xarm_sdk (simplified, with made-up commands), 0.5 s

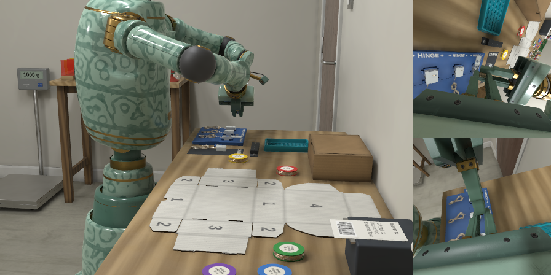R 386 -6 915, -1 71 -71, 100 1 0, 11. L 386 13 927, 0 -70 -71, 1 -71 70, 16. Base. Camera 517 -1730 1252, -13 96 -24, 99 13 0
right.set_servo_cartesian([386.5, -6.5, 915.1, -179.9, -45.1, 90.3])
right.set_gripper_position(86)
left.set_servo_cartesian([386.4, 12.8, 927.1, 135.3, 0.3, 0.1])
left.set_gripper_position(120)
base.move(0.0, 0.0, 0.0)

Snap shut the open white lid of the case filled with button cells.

right.set_servo_cartesian([386.3, -6.5, 915.6, -180.0, -45.1, 90.4])
right.set_gripper_position(201)
left.set_servo_cartesian([387.0, 12.7, 926.9, 135.2, 0.1, 0.1])
left.set_gripper_position(101)
